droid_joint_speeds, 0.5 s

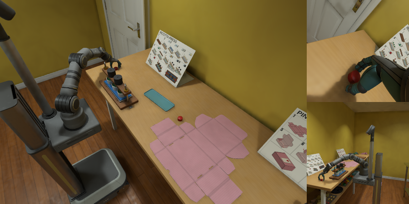R joints -47 53 -1 64 -38 43 70, 526 391 896, 0 0 -100, 100 1 0, 49, tips 13 8 105, 20 70 106, 5 68 105. Torso joints 539. Base. Camera 47 -860 1780, 40 58 -71, 82 -57 0

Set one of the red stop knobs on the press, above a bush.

[0.00, 0.00, 0.00, 0.00, 0.00, 0.00, 0.00, 0.55, 0.000, 0.015, -0.002, 0.000, -0.012, -0.002, 0.000, -0.010, -0.003, 0.000, 0.000, 0.000, 0.000]
